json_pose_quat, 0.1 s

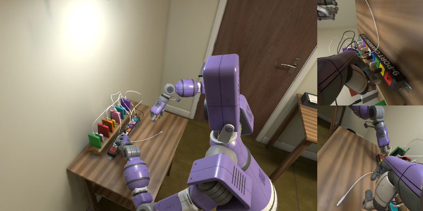R 464 -268 120, 1 3 -100, 35 94 3, 16, tips 17 25 107, 17 69 108, 7 44 74, -10 40 66. L 612 3 91, 83 8 -55, -2 99 12, 3, tips 14 -36 125, 25 -53 126, 6 -54 126, -10 -43 56. Base. Camera 179 590 1049, 24 -71 -66, -92 -38 8
{"right": {"position": [0.464, -0.268, 0.120], "rotation": [0.004, 0.176, 0.984, 0.016], "gripper": 0.016, "thumb": [0.017, 0.025, 0.107], "index": [0.017, 0.069, 0.108], "middle": [0.007, 0.044, 0.074], "ring": [-0.010, 0.040, 0.066]}, "left": {"position": [0.612, 0.003, 0.091], "rotation": [0.472, 0.021, 0.880, 0.058], "gripper": 0.003, "thumb": [0.014, -0.036, 0.125], "index": [0.025, -0.053, 0.126], "middle": [0.006, -0.054, 0.126], "ring": [-0.010, -0.043, 0.056]}, "base": [0.000, 0.000, 0.000]}

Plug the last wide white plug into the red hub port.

{"right": {"position": [0.473, -0.243, 0.125], "rotation": [0.005, 0.139, 0.990, -0.005], "thumb": [0.018, 0.025, 0.107], "middle": [0.006, 0.044, 0.073], "ring": [-0.010, 0.041, 0.065]}, "left": {"position": [0.590, 0.003, 0.109], "rotation": [0.516, 0.082, 0.848, 0.091], "gripper": 0.000, "thumb": [0.017, -0.053, 0.119], "index": [0.022, -0.045, 0.123], "middle": [0.006, -0.047, 0.122], "ring": [-0.010, -0.042, 0.056]}}
